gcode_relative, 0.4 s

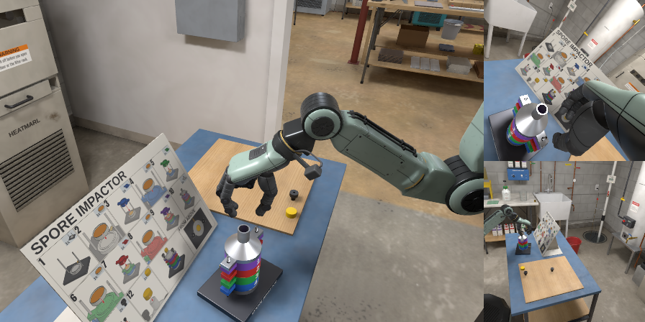R 312 410 995, 3 0 -100, 53 85 2, 39, tips 20 27 148, 31 85 150, 8 85 150, -13 48 79. Base. Camera -191 699 1520, 72 -39 -57, -46 -89 3

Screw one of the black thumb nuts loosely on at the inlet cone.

G91 G1 X59.6 Y-62.7 Z-35.5 A0.1 B0.5 C2.1 S39.0
M100 (thumb) 0.0 1.0 0.3
